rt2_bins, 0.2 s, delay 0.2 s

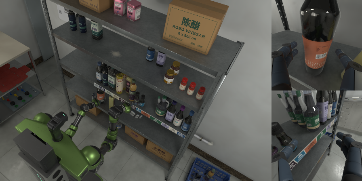R 633 -255 1039, 59 -73 -35, -78 -63 0, 105, tips 0 -61 145, 12 60 147, -12 61 147. L 754 284 723, 92 34 -20, 34 -94 0, 104, tips 0 61 146, 12 -60 147, -12 -59 147. Base. Camera -318 -715 2442, 59 32 -74, 55 -83 8

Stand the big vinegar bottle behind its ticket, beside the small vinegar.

0 128 128 128 128 128 128 43 128 128 128 128 128 128 128 128 128 131 129 128 128 128 128 44 128 128 128 128 128 128 128 128 128 128 128 128
